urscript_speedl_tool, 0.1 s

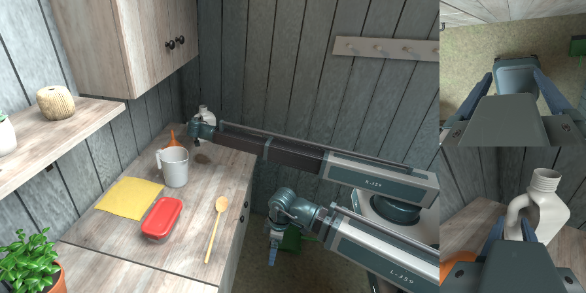R -127 642 1185, -8 38 92, 100 0 9, 32. L 185 789 539, -1 100 0, 27 0 96, 80. Camera 1632, 0 55 83, 100 0 0

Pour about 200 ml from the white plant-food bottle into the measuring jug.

speedl(in_tool([0.038, 0.002, 0.095, 0.00, 0.00, 0.00]), a=5) # right
rq_move(153) # right
speedl(in_tool([0.000, 0.000, 0.000, 0.00, 0.00, 0.00]), a=5) # left
rq_move(0) # left
